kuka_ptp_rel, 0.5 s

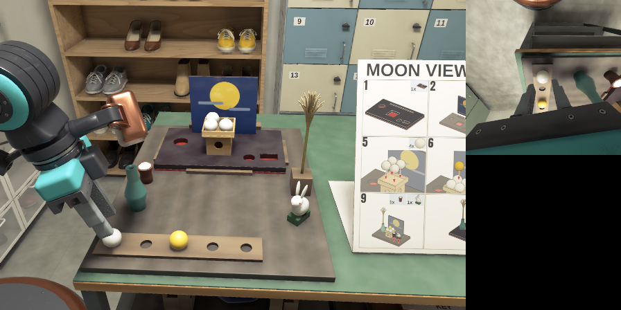R joints -20 -28 127 4 64 -13, 405 141 69, 25 16 -96, -53 85 0, 34. Camera 729 -166 433, -31 79 -53, 93 36 0

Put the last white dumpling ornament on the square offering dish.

PTP_REL {A1 -0.29, A2 0.95, A3 2.27, A4 0.04, A5 -3.19, A6 0.05}
GRIP(46.6)
